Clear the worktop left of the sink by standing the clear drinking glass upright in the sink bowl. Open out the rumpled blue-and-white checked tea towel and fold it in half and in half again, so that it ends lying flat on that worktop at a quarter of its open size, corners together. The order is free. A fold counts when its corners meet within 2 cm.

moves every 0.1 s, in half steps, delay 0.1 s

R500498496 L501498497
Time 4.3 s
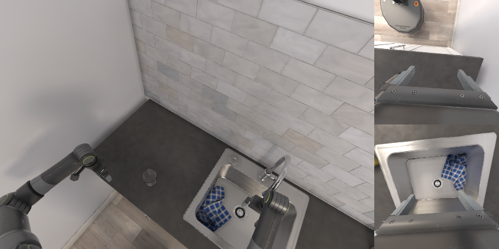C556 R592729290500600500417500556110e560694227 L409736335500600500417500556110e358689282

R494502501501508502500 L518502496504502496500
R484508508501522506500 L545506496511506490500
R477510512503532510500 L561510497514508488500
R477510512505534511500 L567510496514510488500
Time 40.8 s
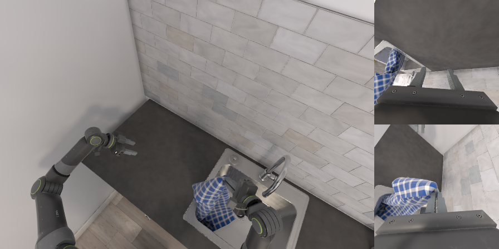C556 R550679312467558575529431566004e568713240 L448724363566574513469511595054e367712306

R463412516511506528500 L482502495504516498500
R461412517511506526500 L484502495504516498500
R460414518511504526500 L483502497504516498500
R460414518513504527500 L483504497502518499500
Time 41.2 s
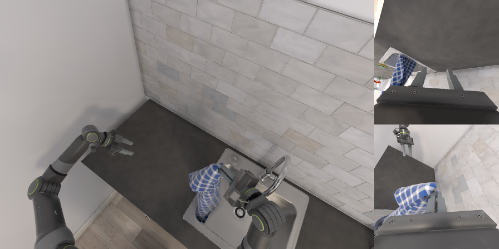C556 R542659317459544580545434560004e567702245 L444725363568573506482509598051e365711305

R458416519513506527500 L483504497502518499500
R456418519511506528500 L485502496504516498497
R451420522512506530500 L483502497504516498500
R448422521511504528500 L482504495502516499496
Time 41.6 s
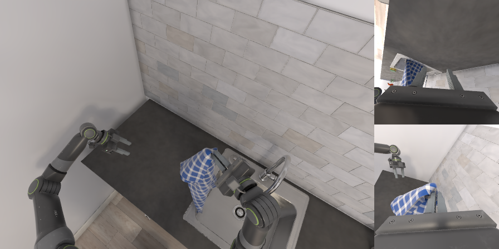C556 R532641322455528585561440553004e562694251 L440726364569572498495507600051e365711306

R449428523507502523500 L485504496502516499500
R451436522504500518500 L485502496502516499500
R451442522502498513500 L485502496504518498500
R449444523498498510500 L483502497504518498500
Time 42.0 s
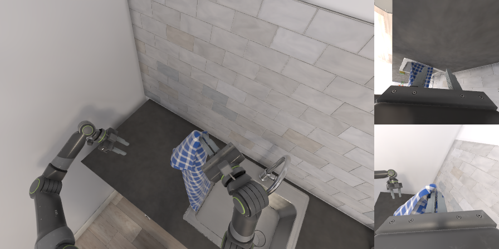C556 R520625328452516586571450549004e554685256 L437727364569571490508506600047e366711307

R444446523497500508500 L482502495502516499500
R443450524496502504500 L482502495503516501497
R442452527496502504500 L483504497504516500500
R442452527496502504500 L485504496504516498500
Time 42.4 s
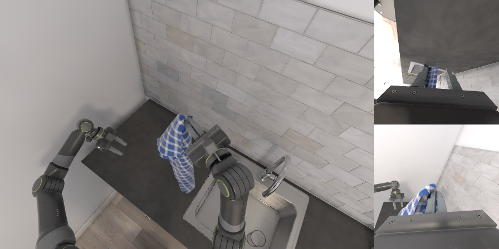C556 R508614334451516586574455550004e544672260 L433728364568571483521504598047e368711308

R444454526496502506500 L485502496502516499500
R443452524497502508500 L485502496502516499500
R444452526497502508500 L485502496504516498500
R446456522497502508500 L485502496504516498500
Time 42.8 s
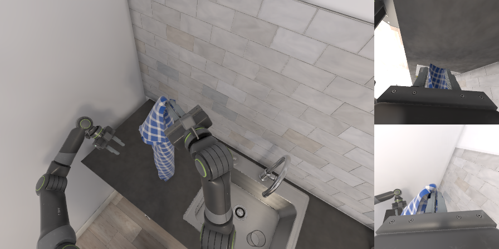C556 R494604341451517586576461551004e534658260 L429730364566571475533502594044e371711310

R467472510 L489500496
R491490500 L497500495501504502497
hold
L504496496500500500500
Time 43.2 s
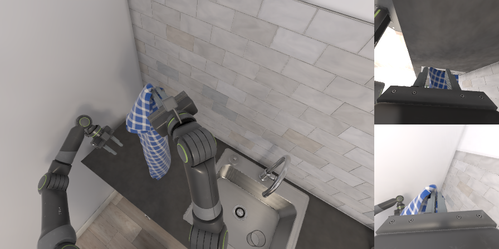C556 R486598345451517586578464551004e527649259 L426730364565571471541500591044e373711311

hold
hold
hold
hold
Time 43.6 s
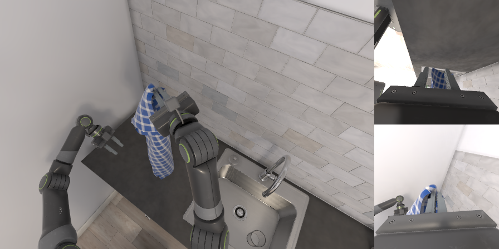C556 R487598346451516586578464551004e527649259 L427730364564571471541500591041e373711311

hold
R503498492
L502496495
hold
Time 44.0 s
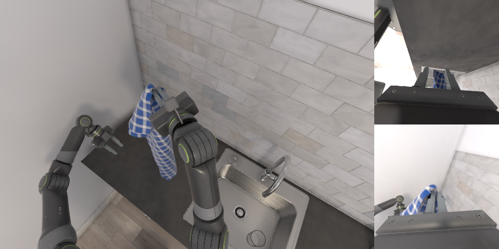C556 R487598345451516586578464551004e527649259 L427730364564571471541500591041e373711311

hold
L500498496
hold
hold
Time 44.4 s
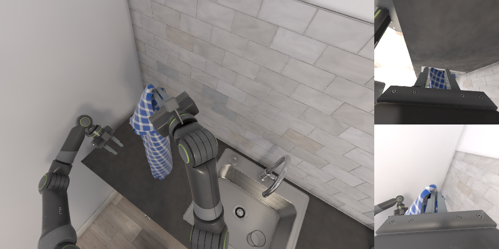C556 R487598345451516586578464551004e527649259 L427730364564571471541500591041e373711311

hold
hold
hold
hold
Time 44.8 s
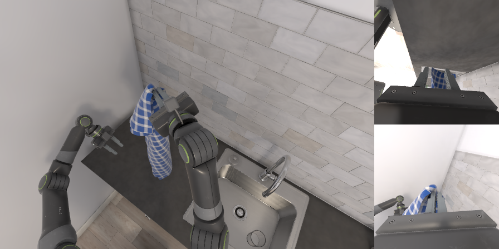C556 R487598345451516586578464551004e527649259 L427730364564571471541500591041e373711311

hold
hold
hold
hold
